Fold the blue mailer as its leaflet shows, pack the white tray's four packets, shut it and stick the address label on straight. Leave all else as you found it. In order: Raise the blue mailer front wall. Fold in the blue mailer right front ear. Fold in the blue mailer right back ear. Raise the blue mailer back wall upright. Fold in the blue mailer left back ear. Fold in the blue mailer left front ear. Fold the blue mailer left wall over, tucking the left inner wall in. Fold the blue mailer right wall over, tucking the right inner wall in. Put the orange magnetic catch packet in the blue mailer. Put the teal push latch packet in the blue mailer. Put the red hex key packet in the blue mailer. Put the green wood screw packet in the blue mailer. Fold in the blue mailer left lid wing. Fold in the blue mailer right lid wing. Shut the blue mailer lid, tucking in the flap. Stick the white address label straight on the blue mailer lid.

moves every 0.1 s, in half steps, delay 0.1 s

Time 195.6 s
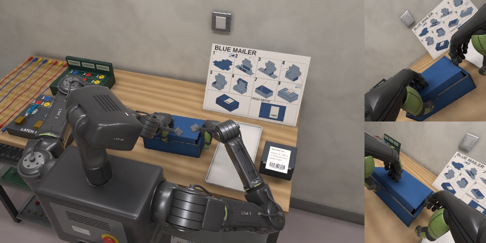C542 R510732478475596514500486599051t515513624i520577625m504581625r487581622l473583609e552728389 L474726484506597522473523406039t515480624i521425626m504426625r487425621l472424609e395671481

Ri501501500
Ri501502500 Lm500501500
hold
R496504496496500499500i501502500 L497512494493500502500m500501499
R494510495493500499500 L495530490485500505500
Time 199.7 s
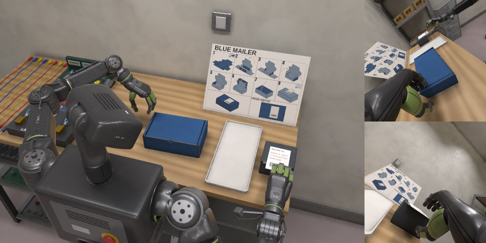C542 R568733433530551581517414548052t515513624i521580625m504581625r487581622l473583609e523728313 L446722516500600491403503522039t515480624i521426625m504426625r487425621l472424609e368680480

hold
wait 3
L496496499
hold
hold
hold
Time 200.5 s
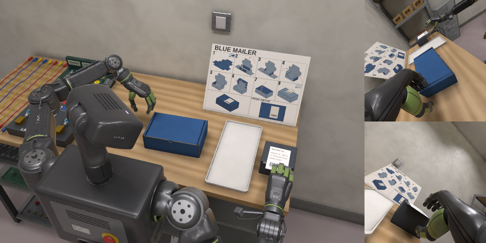C542 R568733433530551581517414548052t515513624i521580625m504581625r487581622l473583609e523728313 L446722516500600491402502522039t515480624i521426625m504426625r487425621l472424609e368680480

R500498508t500509500i500492500m500492500r500495500l500495500 Lt500502500i500498500m500498500r500498500l500498500
R505498518t501505500i500498500m500499500r500494500l500494500
R508498524t501515498i500493499m500496499r500494500l500494500 L499500499t500502500m500498500
R508500527t500504500i500495500m500495500r500495500l500495500
R507498525m500495500r500495500l500495500
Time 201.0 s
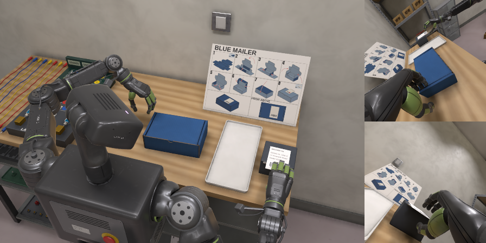C542 R570733439530551581517414548034t515524624i521572625m504574625r487573622l473575609e525732318 L446722516500600491402502522043t515482624i521424625m504424625r487424621l472422609e368680480

R507496522t500499501i500497500m500496500 L499498499
R506498517t500505499i500497499
R503498511t501517496i500492498m500496499
R500498506t500504499i500498500m500499500
Rt501508498i500495499m500497499
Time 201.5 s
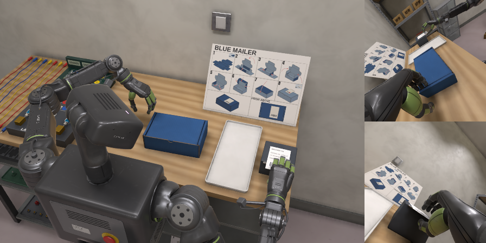C542 R572733442530551581517414548020t516533622i521566624m504570625r487570622l473572609e527734322 L446722516500600491402502522043t515482624i521424625m504424625r487424621l472422609e368680480

Rt499490502i500504501m500500501
Ri500504501
Rt499498502i500499501m500497501r500494500l500495500
Rt500502501i500497501m500495500
Ri500496500m500495499r500494500l500495500
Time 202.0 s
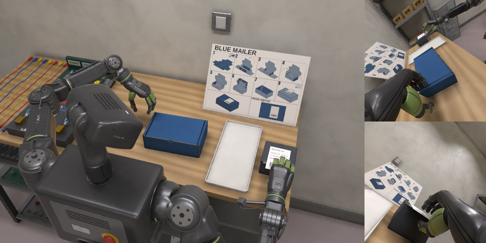C542 R572733442530551581517414548022t515529624i521566626m504566625r487565622l473568609e527735322 L446722516500600491402502522043t515482624i521424625m504424625r487424621l472422609e368680480

Rt500504500i500495500m500495500r500494500l500495500
Rt500504500i500494500m500495500r500494500l500495500
Rt500504500r500494500l500495500
Rt500504500i500494500m500495500r500494500l500495500
Rt500504500i500494500m500495500r500494500l500495500
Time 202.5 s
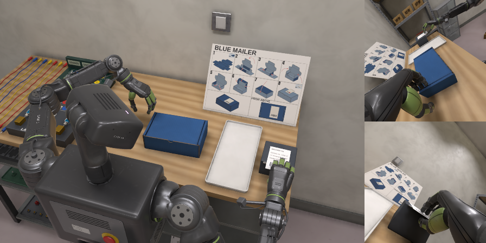C542 R572733442530551581517414548011t515534624i521559626m504560625r487557622l473561609e527735322 L446722516500600491402502522043t515482624i521424625m504424625r487424621l472422609e368680480

Rt500504500i500494500m500495500r500494500l500495500
Rt500504500i500499500m500495500l500495500
Rt500505500i500500499m500497500r500499499l500495500
Rt500505500m500500499
Rt500506499
